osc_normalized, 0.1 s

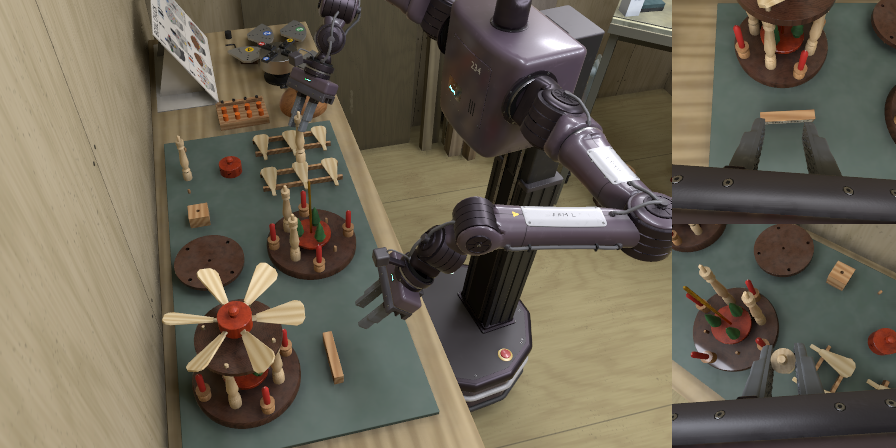R 490 -133 261, 50 28 -82, 50 -87 0, 20. L 529 379 196, 59 -16 -79, -26 -96 0, 37. Base. Camera 810 978 1127, -24 -65 -72, -94 35 0

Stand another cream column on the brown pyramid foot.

[-0.009, 0.146, 0.000, 0.000, 0.000, 0.000, 1.00, 0.001, 0.002, -0.001, 0.000, 0.000, 0.000, 0.32, 0.000, 0.000, 0.000]
